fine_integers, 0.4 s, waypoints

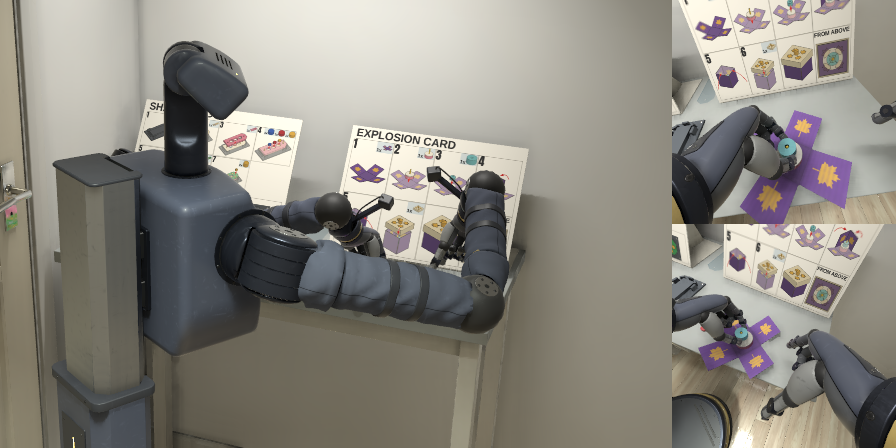R 584 -83 122, -36 23 -90, 84 50 -21, 72, tips 15 -12 123, 15 106 124, 6 44 74, -10 40 66, -21 39 60. L 574 56 54, 29 -35 -89, -75 -66 2, 13, tips 15 -27 124, 15 -66 125, 7 -44 67, -10 -41 59, -21 -41 53. Base. Camera -809 -1343 921, 62 70 -36, 76 -65 4
58418,-8259,12187,-13790,-23196,-114,7203,1510,-1228,12299,1529,10557,12375,631,4393,7422,-984,4045,6607,-2150,3883,6000,57364,5602,5399,26164,-11741,6152,1332,1530,-2663,12402,1517,-6626,12509,654,-4364,6671,-950,-4067,5937,-2121,-4077,5348,0,0,0

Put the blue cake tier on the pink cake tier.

58415,-8252,12193,-13790,-23197,-114,7174,1492,-1200,12307,1557,10564,12421,652,4371,7494,-986,4050,6658,-2080,3868,6013,57417,5608,3798,26166,-11734,6171,0,1530,-2963,12302,1617,-6326,12409,645,-4366,6663,-962,-4088,5932,-2084,-4077,5336,2,0,1
